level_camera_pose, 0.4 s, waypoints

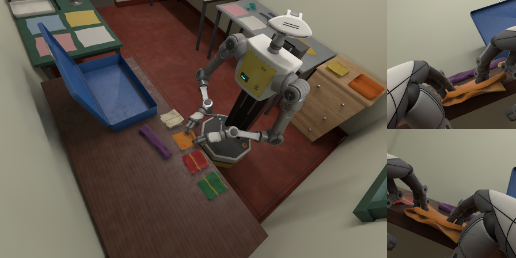R 122 1004 608, -28 71 -65, -61 -65 -45, 60, tips 13 14 134, 26 89 135, 7 92 135, -11 43 71. L 170 1003 542, -70 71 -7, 61 65 45, 63, tips 12 -12 134, 25 -92 135, 7 -90 136, -11 -44 71. Base. Camera 1776, 12 84 53, 99 -14 0
R530751402472571435439435455060t500500500i500500500m500500500r500500500 L542751386430571493561565545063t500500500i500500500m500500500r500500500 B500500500

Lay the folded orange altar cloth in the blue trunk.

R531752402466562430446426461054t500503500i500497500m500496500r500501501 L543751386423563488554574540051t500495500i500506500m500505500r500500499
